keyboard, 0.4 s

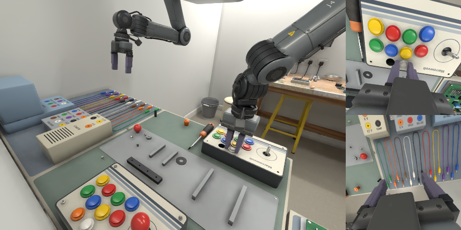R -244 177 779, -10 99 -14, -80 0 60, 94. L 213 335 412, 0 100 0, 80 0 -61, 22. Base. Camera 400, 2 48 88, 100 -4 0

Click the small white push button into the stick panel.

L> a1 r4 w2 z10
